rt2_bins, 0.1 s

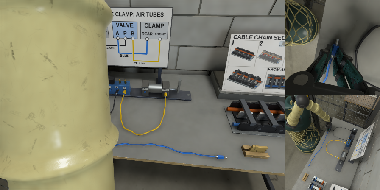R 518 -68 26, 0 1 -100, 98 -18 0, 14. Camera 161 -316 651, 71 -2 -70, -5 -100 -3

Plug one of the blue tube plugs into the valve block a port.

0 136 126 140 128 128 108 255
